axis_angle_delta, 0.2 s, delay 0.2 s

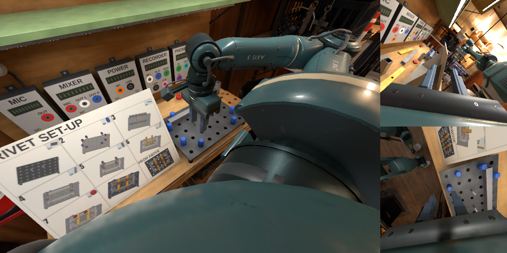R 269 -311 218, 0 0 -100, 97 -23 0, 38. L 514 162 244, -15 -99 0, -86 13 49, 35. Base. Head -49 48. Camera 81 -59 552, 44 -50 -74, -75 -66 0

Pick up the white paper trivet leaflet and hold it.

right position: 0.0 0.0 0.0; gripper: 3.8
left position: -0.1 -0.7 0.0; rotation: 0.37 -0.92 0.11 0.2
base: 0.0 0.0 0.0
